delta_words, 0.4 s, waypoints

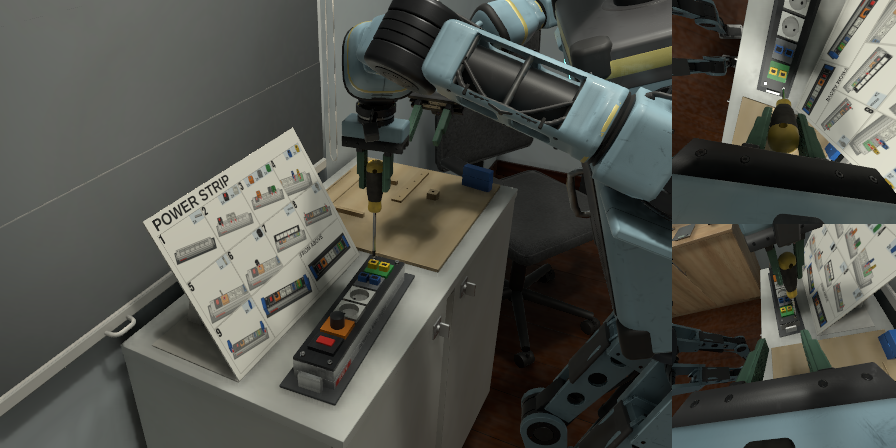R 161 504 1185, -37 62 -70, -89 0 46, 46. L 58 535 1050, -1 100 -1, -93 0 37, 33. Base. Camera 753, -1 51 86, 100 2 0

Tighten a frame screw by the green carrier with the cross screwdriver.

R left 1 L down 3 near 1 cw 24 close 33 B500500500
